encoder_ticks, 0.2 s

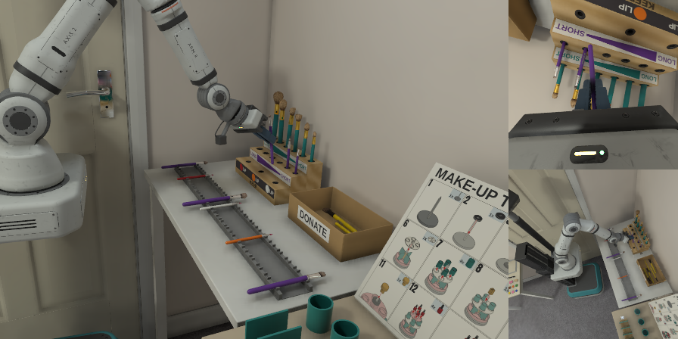R joints -7 30 120 -7 -24 -15, 681 85 167, 79 14 -60, -36 89 -26, 7. Torso joints 467. Camera 259 -1057 522, 29 89 -35, 95 -30 4
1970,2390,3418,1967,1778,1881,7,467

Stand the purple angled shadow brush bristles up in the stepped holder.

1947,2419,3376,2017,1765,2003,0,467
